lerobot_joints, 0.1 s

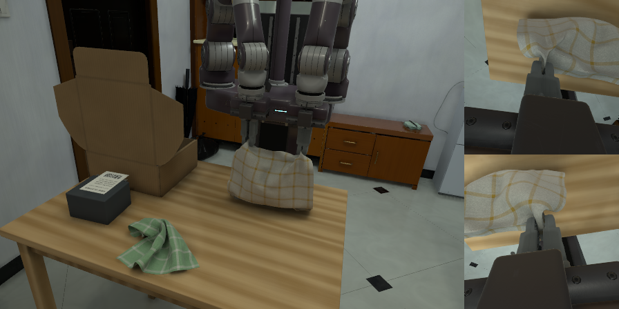R joints -36 19 24 105 3 36 34, 336 24 199, -7 -1 -100, 0 -100 1, 10. L joints -3 9 24 121 1 28 2, 336 172 201, -6 0 -100, -1 -100 0, 2. Torso joints 743. Base. Camera 1106 253 510, -86 -31 -41, -35 93 4
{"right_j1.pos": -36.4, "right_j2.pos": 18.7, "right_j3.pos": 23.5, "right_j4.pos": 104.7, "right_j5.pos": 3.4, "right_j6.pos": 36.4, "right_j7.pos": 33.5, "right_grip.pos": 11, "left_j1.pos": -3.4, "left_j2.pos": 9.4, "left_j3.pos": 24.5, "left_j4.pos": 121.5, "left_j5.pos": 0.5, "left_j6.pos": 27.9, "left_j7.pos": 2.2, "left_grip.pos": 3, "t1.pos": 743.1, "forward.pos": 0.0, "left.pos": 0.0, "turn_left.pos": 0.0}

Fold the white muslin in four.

{"right_j1.pos": -34.9, "right_j2.pos": 22.0, "right_j3.pos": 22.7, "right_j4.pos": 102.3, "right_j5.pos": 2.5, "right_j6.pos": 35.5, "right_j7.pos": 32.8, "right_grip.pos": 6, "left_j1.pos": -3.3, "left_j2.pos": 12.8, "left_j3.pos": 24.6, "left_j4.pos": 118.0, "left_j5.pos": 0.2, "left_j6.pos": 26.9, "left_j7.pos": 2.4, "left_grip.pos": 6, "t1.pos": 743.6, "forward.pos": -0.1, "left.pos": -0.1, "turn_left.pos": 0.0}
